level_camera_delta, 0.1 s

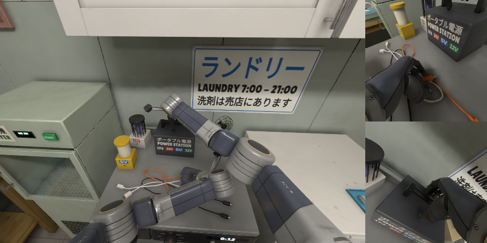R -43 459 635, 0 99 15, 4 -15 99, 51, tips 15 14 124, 21 80 125, 4 80 125, -12 81 122, -28 83 110. L 46 593 429, 16 87 46, 94 0 -34, 2, tips 18 -34 107, 19 -57 109, 6 -46 63, -10 -43 55, -22 -42 51. Base. Camera 1462, 0 57 82, 100 0 0

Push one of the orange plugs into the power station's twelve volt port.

R500500500500500500489t500506500i500495500m500495500r500495500l500496500 L500500500500500500498t501492496i501509495m500500500r500500500l500500500 B500500500
